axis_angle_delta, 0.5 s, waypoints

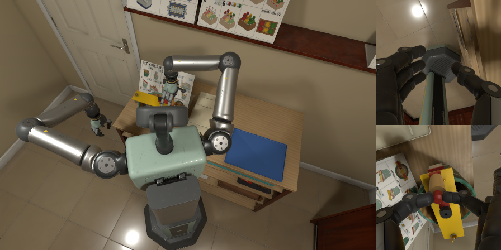R 500 -112 324, -3 1 -100, -71 70 3, 10, tips 0 -16 129, 23 84 143, 0 12 130, -23 81 144. L 466 342 170, 0 -1 -100, 48 -88 1, 38, tips 0 29 145, 23 -27 146, 0 -27 146, -23 -27 146. Base. Camera -310 22 1327, 51 -15 -85, -24 -97 3

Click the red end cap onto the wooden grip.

right position: 0.0 0.0 -0.2; rotation: 0.61 -0.67 -0.41 0.1; gripper: 0.0; thumb: 0.0 0.2 -0.1; index: 0.0 0.0 -0.1; middle: 0.0 -0.3 -0.1; ring: 0.0 -0.3 0.1
left position: 0.0 0.0 0.0; gripper: 3.8; thumb: 0.0 0.0 0.0; index: 0.0 0.0 0.0; middle: 0.0 0.0 0.0; ring: 0.0 0.0 0.0
base: 0.0 0.0 0.0
